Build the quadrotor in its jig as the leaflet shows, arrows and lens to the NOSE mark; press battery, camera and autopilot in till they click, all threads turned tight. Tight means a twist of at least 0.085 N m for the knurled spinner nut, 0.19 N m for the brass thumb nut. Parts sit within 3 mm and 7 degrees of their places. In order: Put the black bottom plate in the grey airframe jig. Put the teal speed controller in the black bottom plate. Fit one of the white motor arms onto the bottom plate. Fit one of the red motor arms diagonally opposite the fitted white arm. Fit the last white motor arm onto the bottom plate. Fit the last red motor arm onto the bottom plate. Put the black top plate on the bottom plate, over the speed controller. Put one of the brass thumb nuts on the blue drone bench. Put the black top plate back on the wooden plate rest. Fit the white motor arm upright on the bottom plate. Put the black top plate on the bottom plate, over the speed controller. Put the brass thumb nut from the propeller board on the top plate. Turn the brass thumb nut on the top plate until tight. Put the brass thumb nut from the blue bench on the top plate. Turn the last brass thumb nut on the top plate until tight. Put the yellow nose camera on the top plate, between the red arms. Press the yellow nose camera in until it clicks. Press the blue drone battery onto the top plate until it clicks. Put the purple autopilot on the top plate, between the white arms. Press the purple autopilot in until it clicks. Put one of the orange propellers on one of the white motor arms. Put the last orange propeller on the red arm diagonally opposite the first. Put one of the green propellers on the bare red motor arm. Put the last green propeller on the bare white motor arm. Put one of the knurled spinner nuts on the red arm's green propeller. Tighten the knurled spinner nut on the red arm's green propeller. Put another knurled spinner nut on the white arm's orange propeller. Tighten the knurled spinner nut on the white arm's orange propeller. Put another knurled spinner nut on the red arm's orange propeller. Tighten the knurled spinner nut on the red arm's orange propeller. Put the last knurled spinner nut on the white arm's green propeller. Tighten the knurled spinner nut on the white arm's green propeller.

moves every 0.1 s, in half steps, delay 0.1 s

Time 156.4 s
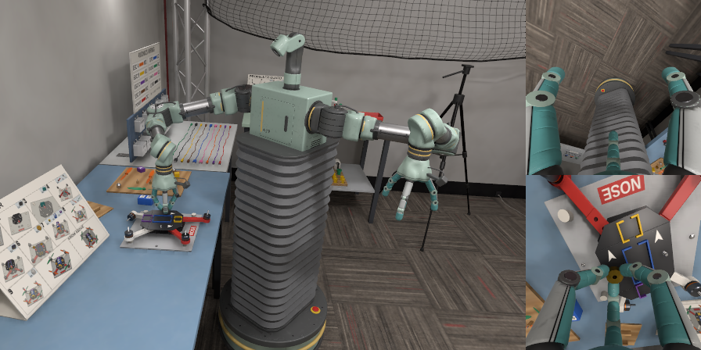C524 R421682570500600500427500432018t500485646i516509646m485509646e403611637 L615625494500600500447500415142t500582647i571459647m429459647e656590546

hold
hold
R500498504t501511495i483489490m514495494
hold
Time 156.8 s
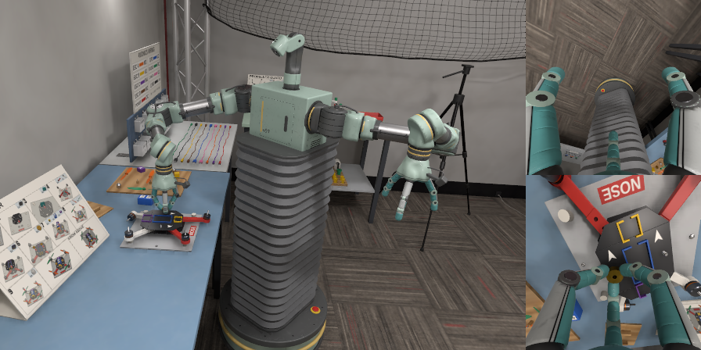C524 R421681570500600500427500432018t500485646i516509646m485509646e403611637 L614625494500600500447500415142t500582647i571459647m429459647e656590546

hold
R500494502
R500492502
R500490502
